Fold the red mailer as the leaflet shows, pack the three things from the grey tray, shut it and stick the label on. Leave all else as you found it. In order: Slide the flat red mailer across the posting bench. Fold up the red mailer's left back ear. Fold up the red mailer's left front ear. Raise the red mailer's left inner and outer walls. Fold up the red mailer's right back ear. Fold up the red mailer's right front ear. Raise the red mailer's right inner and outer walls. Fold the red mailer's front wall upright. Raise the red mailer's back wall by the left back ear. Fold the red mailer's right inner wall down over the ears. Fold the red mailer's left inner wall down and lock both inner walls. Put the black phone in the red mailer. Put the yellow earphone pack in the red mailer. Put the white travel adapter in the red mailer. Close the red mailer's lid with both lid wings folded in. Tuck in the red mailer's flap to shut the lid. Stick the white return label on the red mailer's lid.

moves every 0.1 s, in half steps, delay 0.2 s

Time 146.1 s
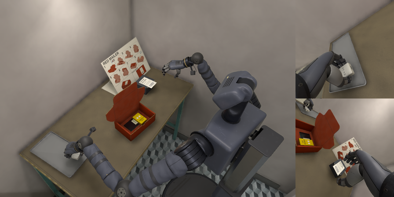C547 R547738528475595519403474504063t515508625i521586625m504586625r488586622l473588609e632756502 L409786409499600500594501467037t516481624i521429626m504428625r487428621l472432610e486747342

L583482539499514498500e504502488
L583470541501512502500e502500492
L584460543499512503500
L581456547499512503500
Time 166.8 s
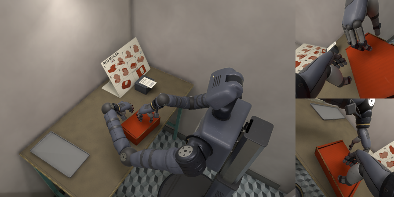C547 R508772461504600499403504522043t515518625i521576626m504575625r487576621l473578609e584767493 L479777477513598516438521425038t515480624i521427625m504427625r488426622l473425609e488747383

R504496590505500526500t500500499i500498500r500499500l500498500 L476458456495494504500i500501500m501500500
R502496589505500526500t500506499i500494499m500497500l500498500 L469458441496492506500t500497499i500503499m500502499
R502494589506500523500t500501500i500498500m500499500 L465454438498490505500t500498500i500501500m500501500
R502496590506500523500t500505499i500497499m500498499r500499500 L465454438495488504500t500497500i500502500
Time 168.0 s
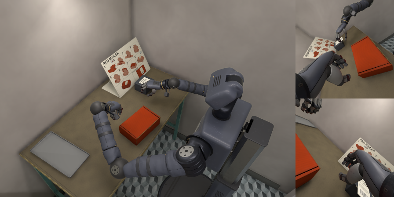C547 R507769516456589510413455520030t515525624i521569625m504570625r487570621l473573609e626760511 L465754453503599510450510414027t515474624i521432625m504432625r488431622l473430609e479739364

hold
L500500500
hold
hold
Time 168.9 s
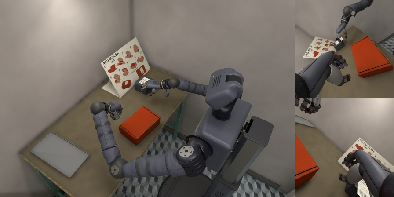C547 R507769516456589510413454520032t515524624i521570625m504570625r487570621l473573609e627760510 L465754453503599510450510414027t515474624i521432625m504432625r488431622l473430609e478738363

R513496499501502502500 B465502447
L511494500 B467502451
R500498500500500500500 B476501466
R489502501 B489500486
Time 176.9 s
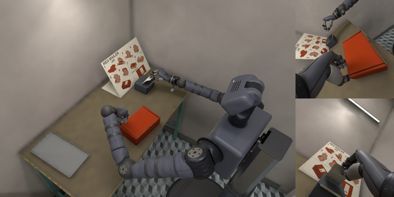C547 R517759549422553534451415521000t515539624i521550625m504550625r488546621l472549609e639759498 L473769454497600502449500414028t515474624i521432625m504432625r488431622l473430609e488740364

R519494423501504497500e537486509
R524496413501504497500e538494502 L500498500
R529496405501504497500e534500495
R530496398501504497500e529506491
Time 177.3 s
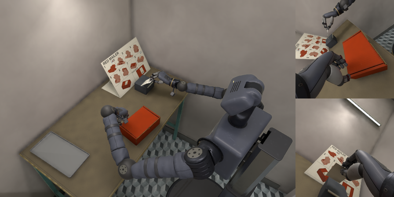C547 R518756535424554537450416522000t515539624i521550625m504550625r488546621l472549609e646755501 L473769454497600502449500414028t515474624i521432625m504432625r488431622l473430609e488740364

R526498396501504497500e518512487
R523498398501504497500e506520483
R513498401501504497500e490526478
R502500402501504497500e475532475
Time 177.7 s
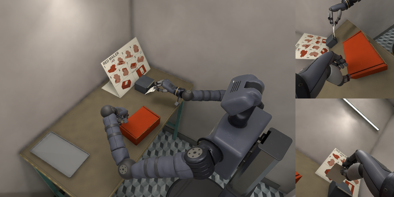C547 R525756513427556540449417523000t515539624i521550625m504550625r488546621l472549609e652756499 L473768454497600502449500414028t515474624i521432625m504432625r488431622l473430609e488740364

R488498408501504497500e456538470
R468500415e439540465
R449500421e421538462
R430500425e407534456
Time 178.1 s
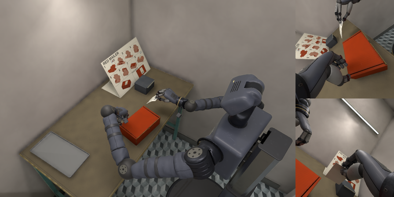C547 R526755492430557543449418525000t515539624i521550625m504550625r488546621l472549609e647763494 L473768454497600502449500414028t515474624i521432625m504432625r488431622l473430609e488740364

R424502430500500500500t500506498m501496498e405526453
R430502436e415516456
R446506448
R462512462
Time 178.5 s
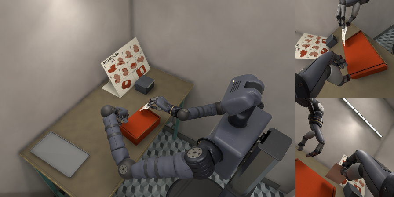C547 R512756475430557543449418525000t515539624i521550625m504550625r488546621l472549609e628770484 L473768454497600502449500414028t515474624i521432625m504432625r488431622l473430609e488740364

R480520477500500500500
R494528490
R508532493 L509502511
R516536488 L525506532
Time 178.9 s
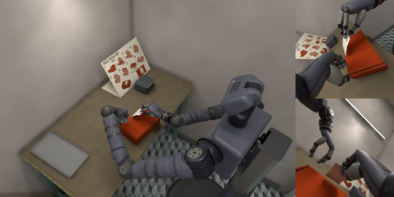C547 R502758466430557543448418525000t515538624i521550625m504549625r488546621l472549609e618773477 L473768454497600502449500414028t515474624i521432625m504432625r488431622l473430609e488740364

R521538484e523510492 L538508547
R521540484 L540508551
R518536487 L540510551
R512532489 L539510549
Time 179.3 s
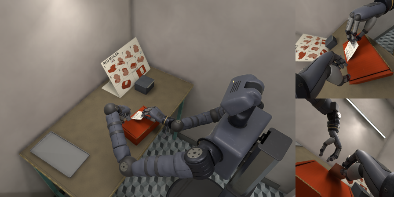C547 R505766463430557543448418525000t515538624i521550625m504549625r488546621l472549609e622775474 L477770460497600502449500414028t515474624i521432625m504432625r488431622l473430609e489741368

R507522492 L530506538
R503512496 L514502517
R500502500
hold
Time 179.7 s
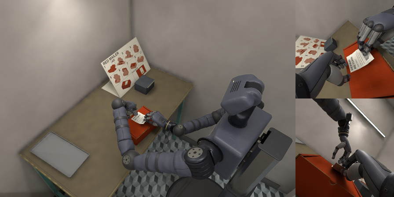C547 R508773461430557543448418525000t515538624i521550625m504549625r488546621l472549609e626777472 L485772469497600502449500414028t515474624i521432625m504432625r488431622l473430609e492742376

hold
hold
hold
R503500501
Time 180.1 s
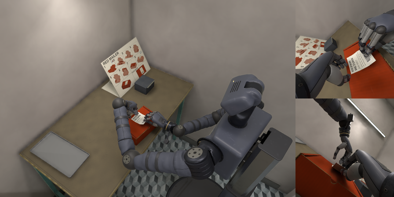C547 R508774461430557543448418525000t515538624i521550625m504549625r488546621l472549609e626777472 L486772470497600502449500414028t515474624i521432625m504432625r488431622l473430609e492742377

hold
hold
hold
R499502498500504500500 L518514520
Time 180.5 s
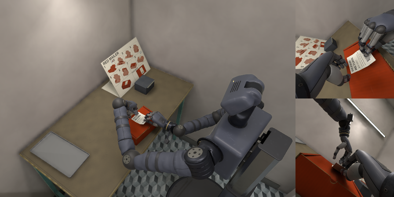C547 R508774461430557543448418525000t515538624i521550625m504549625r488546621l472549609e626777472 L486772470497600502449500414028t515474624i521432625m504432625r488431622l473430609e492742377

R495502496500508500500 L533528534
R494502494500508500500 L526532526
R495502496500508500500 L510530510
L503526501
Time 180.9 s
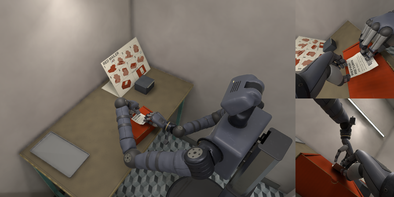C547 R508774460431557545449418527000t515538624i521550625m504549625r488546621l472549609e625778470 L489775474497600502449500414028t515474624i521432625m504432625r488431622l473430609e494744379

R499502498500502500500 L501524497
Ri500495498m500498499 L504524495
R498502501 L507526492t501498500i500500501m500501500
R498502501 L513526486t502493499i500502499m500502499
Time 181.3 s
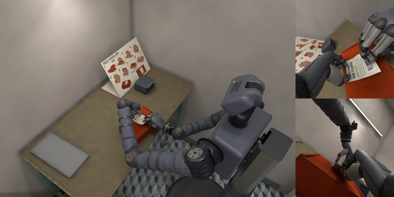C547 R507774460433557548450418528000t515538624i521550625m504549625r488546621l472549609e623779468 L491778476497600503449501414027t515474624i521433625m504432625r488431622l473430609e495745380

R497504502 L519526480t503489498i500504499m500503499
R497506502 L523526476
R497504502 L528524473t504496500
R497504502 L532524468t503501501i500499501
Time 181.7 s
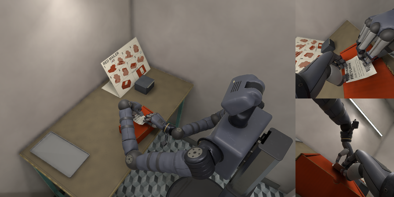C547 R507775460433557548450418529000t515538624i521550625m504549625r488546621l472549609e623779468 L493778474496600503449501414020t511469622i520436624m504434624r488431622l473430609e495747378

L536522466t502504502i501497502m500499501r500507500l500507500e498514464
L526522474t503506502i501496502
Li501495502m500499501
Lt503507502
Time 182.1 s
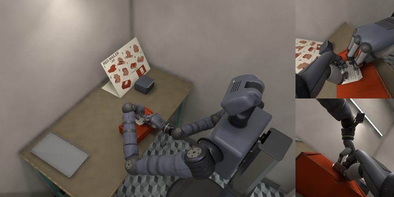C547 R507776460433557548450418529000t515538624i521551625m504549625r488546621l472549609e623779468 L499779469496600504449502414012t512464622i520440623m504435624r488433622l473431610e494749372

hold
R500498500499500498500t500506499i499496499 Lt503508502i500495502m500498501
R499496498492502491500t500502500i500499500m500499500e491496500
R499496498487506480500t500499500i500501500m500501500r500501500l500501500
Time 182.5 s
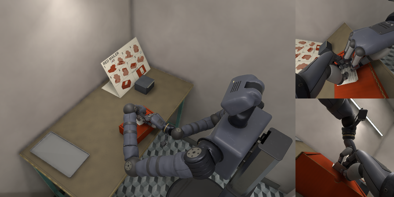C547 R507776460433557548450418529000t515538624i521550625m504549625r488546621l472549609e623779468 L500779468497600504449502414013t512465622i521439623m504435624r488438622l473436609e494749371

R499496498483506478500t500498499i500503500m500503500r500502500l500503500 Li501495502
R499498498483506478500t500497499i500504500m500504500r500504500l500504500
R501498497481504479500t500497499i500505500m500505500r500505500l500505500
R504498495481504479500t500496500i500508500m500509500r500513501l500509500
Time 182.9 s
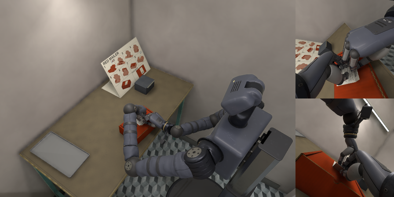C547 R507776460441567545444426536000t515535625i521551625m504549625r488547621l473550609e620779466 L501779468497600504449502414014t513466622i520439624m504435624r488438622l473436609e494749371

R506496494482506480500t499496500m500508500r500511500 Lt502507502
R507496492480506481500t499496500l500507500e475496491
R505498493480504481500t499496500l500504500
R506498494483504482500t499496500
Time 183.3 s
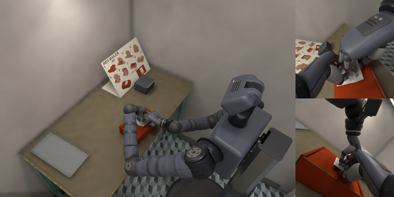C547 R508776460456582536434443548013t516531624i521559625m504558625r488558622l473559609e615778463 L501779468497600504449502414014t514467622i521439624m504435624r488438622l473436609e494749371

R503498494489502488500t499495500
R503498496t500498500
Rt500504500
Rt500506500
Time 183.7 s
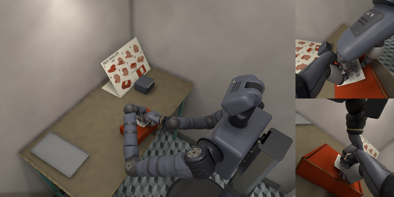C547 R510776458466590526429457556018t515528624i521561625m504560625r488561621l473563609e611777461 L501779467497600503449502414015t515467622i521439624m504435624r488438622l473436609e494749371

hold
hold
hold
R494504506
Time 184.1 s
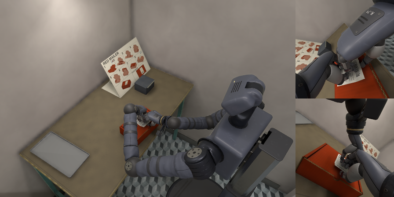C547 R510776458467591526429458556014t515532624i521561625m504560625r488561621l473563609e611777461 L501779467497600503449502414015t515467622i521439624m504435624r488438622l473436609e494749371

hold
R495504503
hold
hold
